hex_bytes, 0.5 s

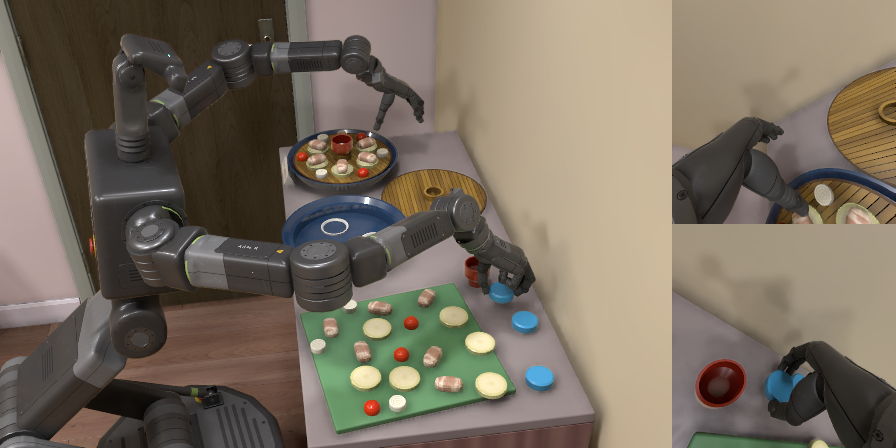R 279 1013 1180, -1 100 0, 100 1 0, 44, tips 15 17 124, 24 75 125, 6 76 125, -10 41 57, -21 41 52. L 113 946 1767, 0 100 0, -95 0 -31, 96, tips 15 12 123, 21 -106 124, 4 -106 125, -13 -107 122, -28 -104 102. Base. Camera 1063, -3 58 81, 100 5 0

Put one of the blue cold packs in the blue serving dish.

9D948C5F67FC801762B2C8008008008008008008008008008058167F6800800800800800800800800800000800800800800800800800800800800800800800800800800800800
